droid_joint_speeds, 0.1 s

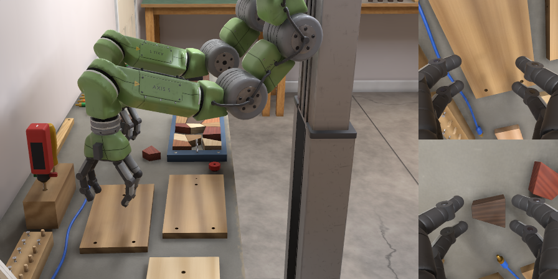R joints -19 -14 44 77 128 137 -5, 437 -73 61, 0 0 -100, -88 47 0, 57, tips 19 -37 146, 18 36 146, -18 36 147, -18 -36 147. L joints 21 -31 64 75 53 -138 15, 396 318 90, 0 0 -100, -96 29 0, 65, tips 19 40 146, 18 -41 147, -18 -41 147, -18 41 147. Torso joints 809. Base. Camera 189 1386 679, -1 -92 -40, -100 1 0

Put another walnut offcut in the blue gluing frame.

[0.01, 0.14, -0.32, -0.03, 0.26, -0.38, 0.25, 0.48, 0.000, 0.000, 0.000, 0.000, 0.000, 0.000, 0.000, 0.000, 0.000, 0.000, 0.000, 0.000, 0.00, 0.00, 0.00, 0.00, 0.00, 0.00, 0.00, 0.49, 0.000, 0.000, 0.000, 0.000, 0.000, 0.000, 0.000, 0.000, 0.000, 0.000, 0.000, 0.000, 0.000, 0.000, 0.000, 0.00]
